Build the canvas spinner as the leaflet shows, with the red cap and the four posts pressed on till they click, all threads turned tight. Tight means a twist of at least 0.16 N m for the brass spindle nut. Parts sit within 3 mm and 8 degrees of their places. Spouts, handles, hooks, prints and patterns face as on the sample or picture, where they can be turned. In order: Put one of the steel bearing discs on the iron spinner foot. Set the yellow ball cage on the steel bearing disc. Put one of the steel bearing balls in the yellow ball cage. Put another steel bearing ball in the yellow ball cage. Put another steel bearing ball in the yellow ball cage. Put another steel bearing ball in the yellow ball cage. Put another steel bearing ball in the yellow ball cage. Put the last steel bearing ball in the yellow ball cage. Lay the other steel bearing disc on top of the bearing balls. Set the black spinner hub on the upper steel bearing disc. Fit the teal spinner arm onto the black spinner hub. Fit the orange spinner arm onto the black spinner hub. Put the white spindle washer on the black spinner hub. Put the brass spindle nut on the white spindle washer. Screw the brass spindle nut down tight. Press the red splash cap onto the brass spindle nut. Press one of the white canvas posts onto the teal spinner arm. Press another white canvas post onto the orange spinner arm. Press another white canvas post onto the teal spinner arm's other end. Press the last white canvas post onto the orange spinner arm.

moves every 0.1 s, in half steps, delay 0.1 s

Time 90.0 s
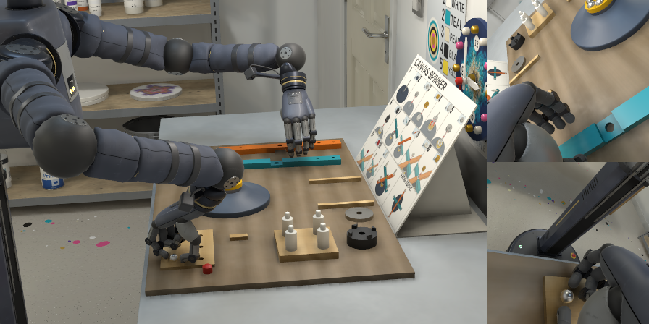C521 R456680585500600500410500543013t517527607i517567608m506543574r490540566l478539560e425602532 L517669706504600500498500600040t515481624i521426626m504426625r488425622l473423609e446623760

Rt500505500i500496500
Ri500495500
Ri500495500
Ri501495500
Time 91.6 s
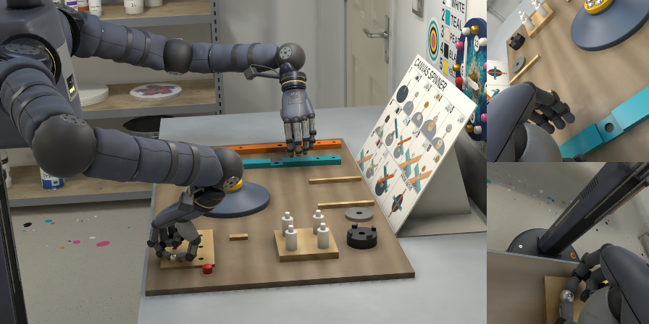C521 R456679585500600500410500543003t518533606i519559608m506544567r490540560l479540554e425602532 L517669706504600500498500600040t515481624i521426626m504426625r488425622l473423609e446623760

R501466514
R505454532
R512456561i500496498m500501499r499501499l500501499
R519466586e560500534
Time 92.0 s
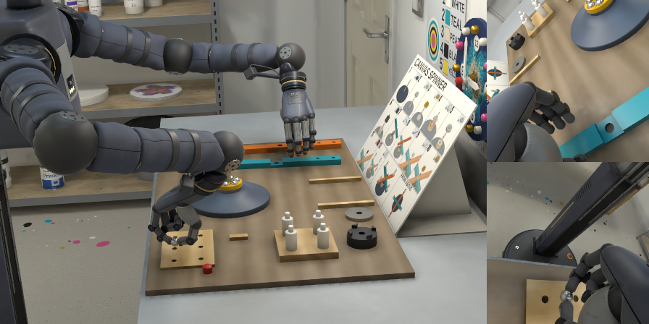C521 R457671590500600500410500544003t518533606i519559608m506544565r490541558l479541552e425601532 L517668706504600501498500600040t515481624i521426626m504426625r488425622l473423609e446623760

R523478602e573500545
R523486602
R519490586
R513492567502502500500
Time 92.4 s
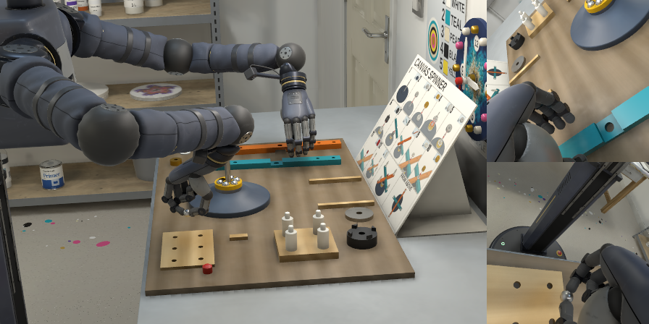C521 R462667611500600499410500543003t518533606i518559608m506544564r490542557l478541552e440601541 L517669706504600501498500600040t515481624i521426626m504426625r488425622l473423609e446623760

R509494549503514492500
R504496536503526486500
R503496528504532483500
R503498528504532481500
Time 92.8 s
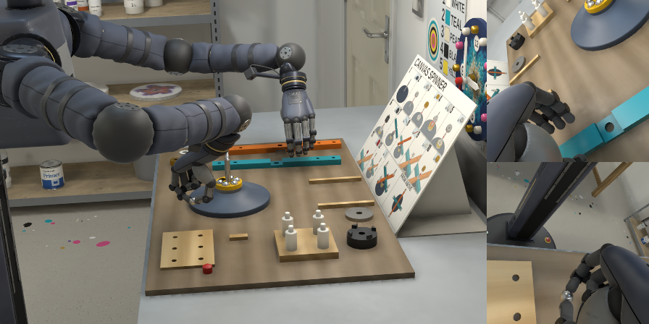C521 R464666621506600500416505555003t518533606i518559608m506544564r490542557l478541552e445602545 L517669706504600500498500600040t515481624i521426626m504426625r488425622l473423609e446623760

R503498530504532481500e487492487
R503496532504532481500e489490489
R503496530504532481500e491492493
R501498530504532481500
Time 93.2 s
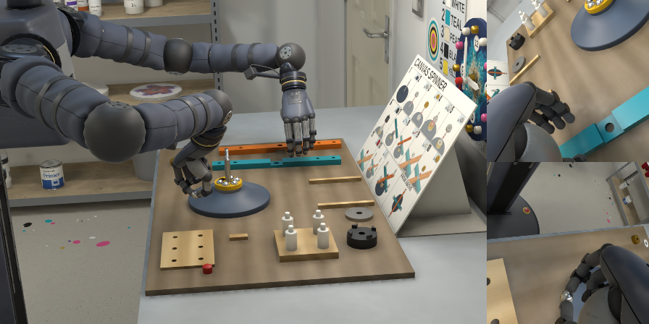C521 R465665628520598499434514573003t518533606i518559608m506544564r490542557l478541552e442601543 L517668706504600500498500600040t515481624i521426626m504426625r488425622l473423609e446623760

R503498530504532481500
R505496532504532481500
R503498532502532482500
R501498532502532482500
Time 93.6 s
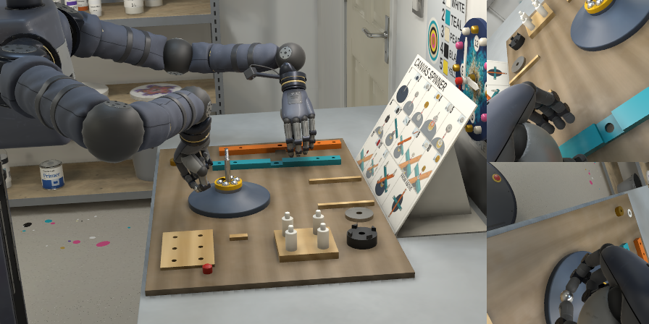C521 R467665634533594495456520587003t518533606i518559608m506544564r490542557l478541552e441600542 L517669706504600501498500600040t515481624i521426626m504426625r488425622l473423609e446623760

R503498532504532481500
R503498532504534481500
R503498532504534483500
R505498532504532481500
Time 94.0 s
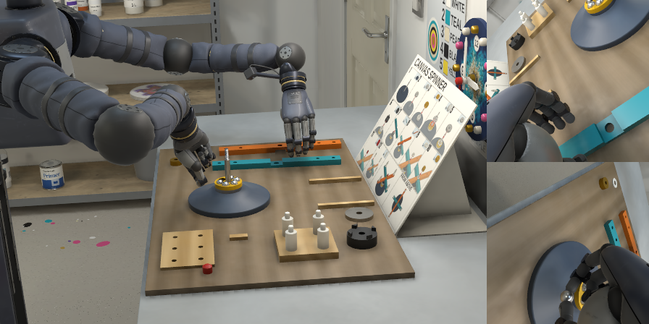C521 R467664641543589488481522596003t518533606i518559608m506544564r490542557l478541552e445603546 L517669706504600501498500600040t515481624i521426626m504426625r488425622l473423609e446623760

R505498532504532481500
R505498532504534481500
R506498534502534482500
R507496533502532482500
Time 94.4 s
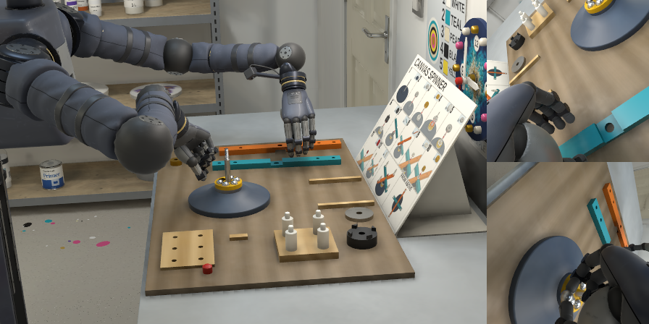C521 R469664647551583478508520598003t518533606i518559608m506544564r490542557l478541552e451611554 L517669706504600501498500600040t515481624i521426626m504426625r488425622l473423609e446623760

R507496533504532481500
R507498531504532481500
R507498531502532482500
R511498531502532482500e524530580
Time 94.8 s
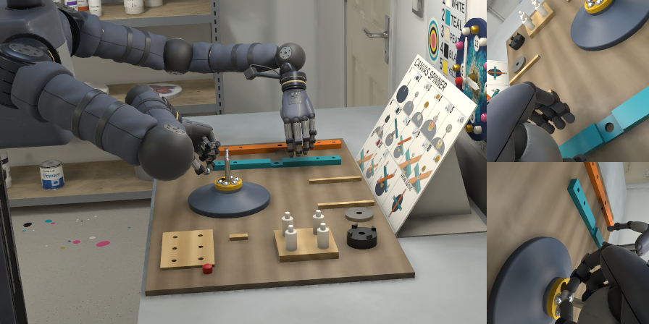C521 R471663654555577467534515593003t518533606i518559608m506544564r490542557l478541552e458619568 L517669706504600501498500600040t515481624i521426626m504426625r488425622l473423609e446623760

R515498529502532482500e520524576
R518498522502532482500e513524569
R521500506502532482500e505522550
R523502490502532482500e501516530
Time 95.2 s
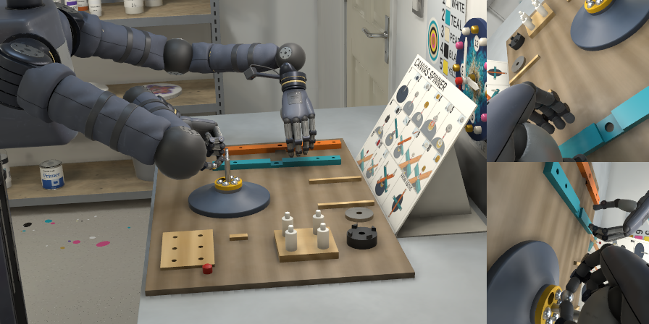C521 R475662659555570455557507582003t518533606i518559608m506544564r490542557l478541552e462625584 L517669706504600500498500600040t515481624i521426626m504426625r488425622l473423609e446623760

R518508484503524486500t501502499i501495497r500501500
R513514487501514490500
R507510493
R502504498500502498500
